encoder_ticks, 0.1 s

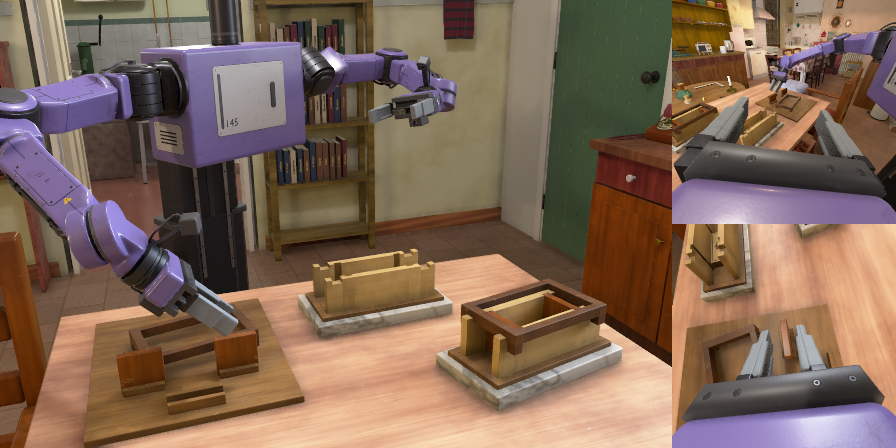R joints 89 78 70 80 125 63 -101, 543 -416 903, 35 62 -71, 88 -48 1, 34. L joints 142 90 29 126 10 -54 88, 408 157 1112, 12 -99 -7, -98 -11 -17, 94. Torso joints 764. Base. Camera 1216 -881 1311, -65 69 -32, 73 68 -3
3058,2937,2845,2963,3473,2762,896,34,3659,3074,2377,3484,2164,1432,3051,94,764,0,0,2048

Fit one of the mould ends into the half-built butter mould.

3031,2907,2839,2948,3501,2728,892,34,3659,3073,2377,3484,2165,1432,3050,94,764,0,0,2048
